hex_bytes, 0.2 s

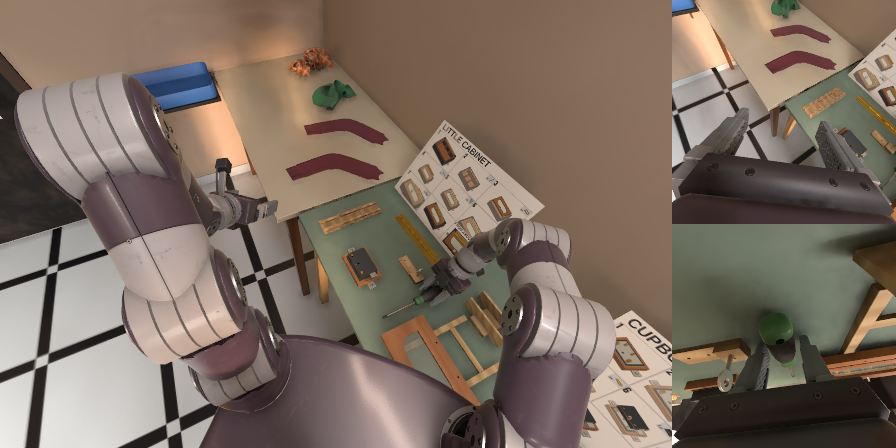R 281 841 352, -44 87 -21, 41 -1 -91, 43. L -202 551 473, 17 66 73, 96 5 -27, 94. Base. Camera 862, 0 81 59, 100 0 0

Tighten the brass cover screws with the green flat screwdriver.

8058008088008008008A2800800800800800800000800800800
